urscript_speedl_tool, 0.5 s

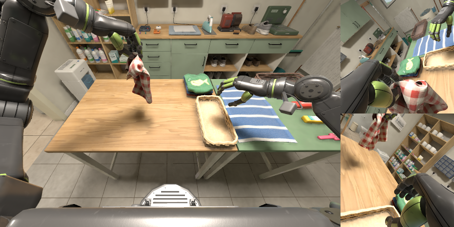R 230 320 351, -33 90 28, -69 -43 58, 50, tips 15 14 125, 21 79 125, 4 79 125, -12 80 122, -28 82 109. L -120 176 392, 20 97 16, -79 26 -56, 0, tips 16 -50 120, 26 -57 126, 4 -55 124, -12 -51 122, -27 -53 109. Base. Head 0 50. Camera 511, 0 77 64, 100 0 0

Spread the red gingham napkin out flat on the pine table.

speedl(in_tool([0.000, -0.001, 0.000, 0.00, 0.00, 0.00]), a=5) # right
rq_move(122) # right
set_thumb([0.000, 0.000, 0.000]) # right
set_index([0.000, 0.000, 0.000]) # right
set_middle([0.000, 0.000, 0.000]) # right
set_ring([0.000, 0.000, 0.000]) # right
set_little([0.000, 0.000, 0.000]) # right
speedl(in_tool([0.023, -0.064, 0.017, 0.00, 0.00, 0.00]), a=5) # left
rq_move(255) # left
set_thumb([0.000, 0.000, 0.000]) # left
set_index([0.000, 0.000, 0.000]) # left
set_middle([0.000, 0.000, 0.000]) # left
set_ring([0.000, 0.000, 0.000]) # left
set_little([0.000, 0.000, 0.000]) # left
set_base([-0.020, 0.068, 0.000])
set_head([0.00, 0.00])
